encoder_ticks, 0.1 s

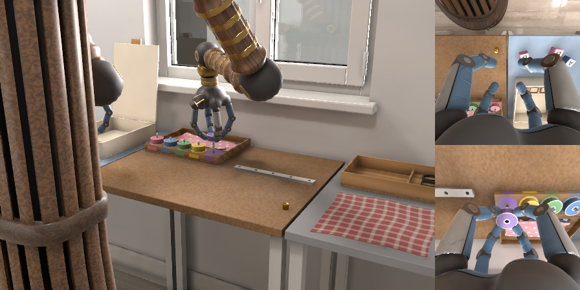R joints 30 37 -80 91 31 -92 8, 650 -29 102, 14 0 -99, 70 71 10, 43, tips 0 -33 179, 31 0 178, 1 29 179, -31 0 178. L joints -92 42 130 136 -31 -104 -100, 359 286 149, 0 0 -100, -71 70 0, 70, tips 0 45 179, 45 0 178, 0 -45 179, -45 0 179. Torso joints 502. Base. Camera -700 -824 560, 82 48 -30, 50 -87 0
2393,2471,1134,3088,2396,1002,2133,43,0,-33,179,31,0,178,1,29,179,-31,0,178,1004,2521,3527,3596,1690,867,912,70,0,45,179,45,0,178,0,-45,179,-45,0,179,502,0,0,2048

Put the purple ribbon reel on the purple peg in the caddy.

2390,2470,1135,3088,2397,1003,2134,28,0,-20,173,15,0,171,0,10,170,-13,0,171,1004,2521,3527,3596,1690,866,912,70,0,45,179,44,0,178,0,-45,178,-45,0,179,502,0,0,2048
